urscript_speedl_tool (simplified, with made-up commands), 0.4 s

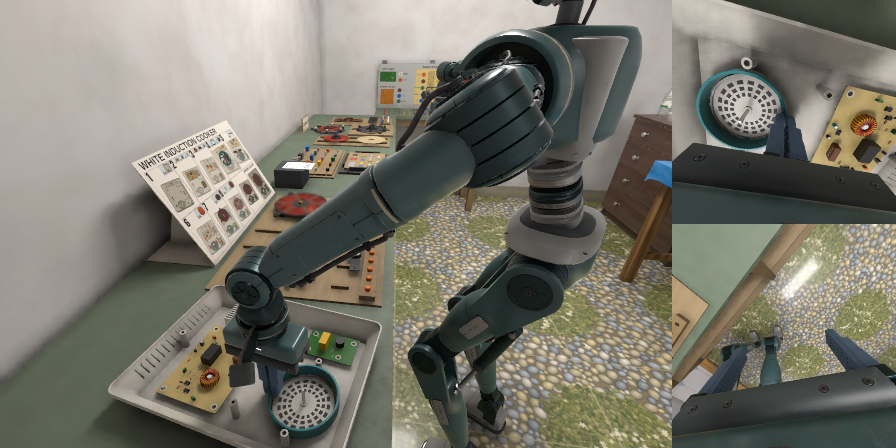R 359 293 1187, 0 100 0, 66 0 75, 110. L -102 465 347, 0 100 2, -94 -1 33, 3. Base. Camera 1275, 0 47 88, 100 1 0

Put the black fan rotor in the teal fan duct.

right: speedl(in_tool([0.000, 0.000, 0.000, 0.00, 0.00, 0.00]), a=5)
right: rq_move(0)
left: speedl(in_tool([0.001, 0.000, 0.002, 0.00, -0.02, 0.02]), a=5)
left: rq_move(220)
set_base([0.000, 0.000, 0.000])
